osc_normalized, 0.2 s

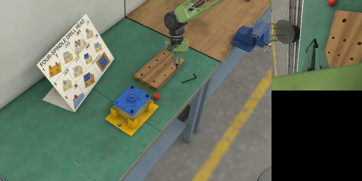R 858 -84 108, -21 26 -94, 96 21 -16, 11. Base. Camera 586 1025 1202, 27 -60 -75, -91 -42 0

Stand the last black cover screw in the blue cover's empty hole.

[0.103, 0.222, 0.156, 0.008, 0.212, -0.403, 1.00, 0.000, 0.000, 0.000]
